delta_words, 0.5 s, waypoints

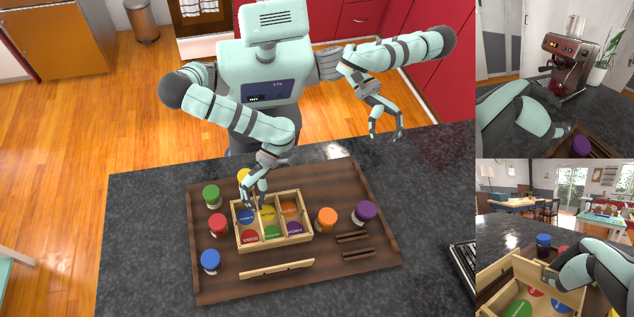R 12 736 336, 13 75 -65, -96 -7 -28, 0, tips 14 32 104, 16 44 105, 4 43 105. L 331 612 458, -21 54 -81, -97 0 25, 27, tips 13 -20 104, 18 -59 105, 3 -59 105. Base. Camera 856, -4 83 56, 100 5 0

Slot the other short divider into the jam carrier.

R right 1 down 7 near 1t501518493i501489495m499493497 L right 0 close 1t500500500i500499500m500500500 B500500500
